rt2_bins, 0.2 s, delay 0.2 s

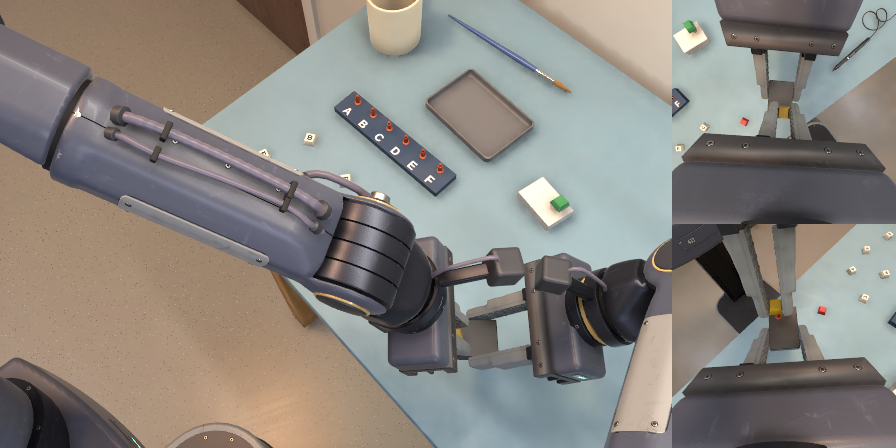R 531 -106 896, -52 48 -71, 68 74 0, 40. L 505 -91 932, 28 -24 -93, -67 -74 -1, 16. Camera 343 -195 1573, 21 39 -90, 76 -64 -10

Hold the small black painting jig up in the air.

0 128 128 128 128 128 128 255 128 128 126 128 128 128 239
